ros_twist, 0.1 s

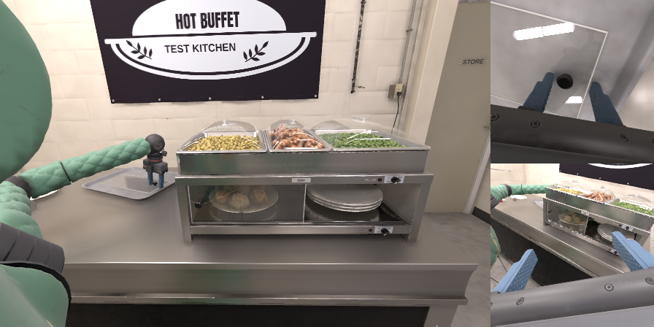R 472 -402 318, 22 97 -10, 92 -17 37, 110. L 536 829 22, -6 14 -99, 40 -90 -16, 53. Camera 173 -211 453, 64 70 -32, 73 -69 -2

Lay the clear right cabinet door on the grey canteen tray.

right_twist: {linear: {x: 0.000, y: 0.000, z: 0.000}, angular: {x: 0.00, y: 0.00, z: 0.00}}
right_gripper: {position: 0.110}
left_twist: {linear: {x: -0.002, y: 0.002, z: 0.034}, angular: {x: 0.00, y: 0.00, z: 0.00}}
left_gripper: {position: 0.053}
